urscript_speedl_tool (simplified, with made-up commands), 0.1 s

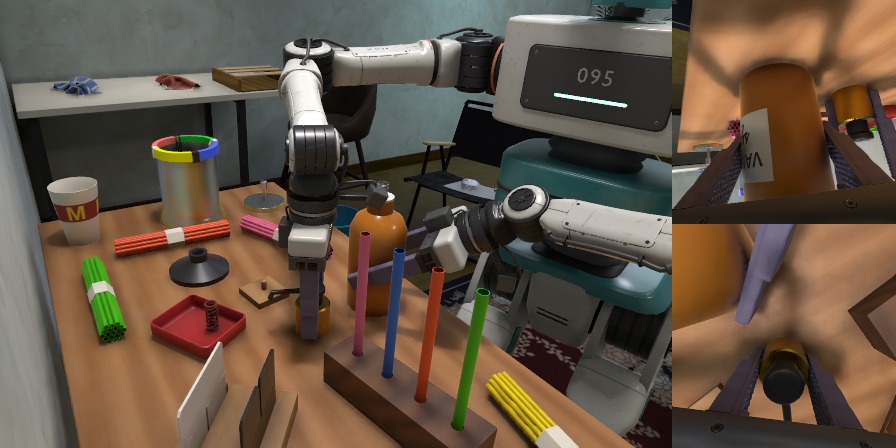R -21 444 600, 1 100 0, -8 0 -100, 50. L 64 398 677, -79 53 32, -38 0 -93, 86. Base. Camera 463, 1 43 90, 100 -3 0

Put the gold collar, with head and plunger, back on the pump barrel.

right: speedl(in_tool([0.000, 0.000, -0.079, 0.00, 0.00, 0.00]), a=5)
right: rq_move(171)
left: speedl(in_tool([0.000, 0.000, 0.000, 0.00, 0.00, 0.00]), a=5)
left: rq_move(103)
set_base([0.000, 0.000, 0.00])
